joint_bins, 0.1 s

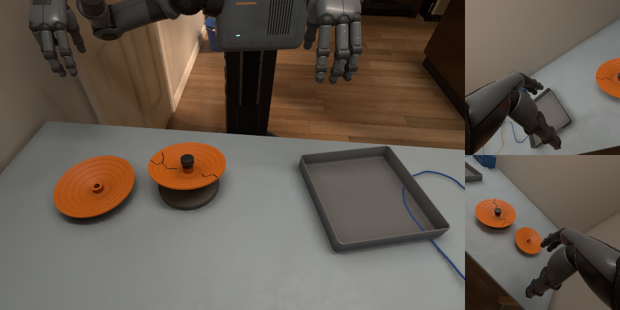R joints -17 65 58 131 84 -99 17, 378 -468 224, 0 0 -100, 100 1 0, 87, tips 17 -5 124, 28 97 125, 6 99 125, -13 40 67. L joints 94 58 -58 121 76 -97 82, 520 26 276, 0 0 -100, -100 0 0, 96, tips 17 13 122, 29 -106 123, 6 -107 125, -18 -107 121. Torso joints 516. Base. Camera 976 -170 517, -68 6 -73, 9 100 0

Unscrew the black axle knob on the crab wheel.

130 132 117 133 123 137 137 180 128 133 128 128 125 128 128 125 128 128 128 128 128 128 128 128 128 128 128 255 128 128 128 128 128 128 128 128 128 128 128 128 128 128 128 128
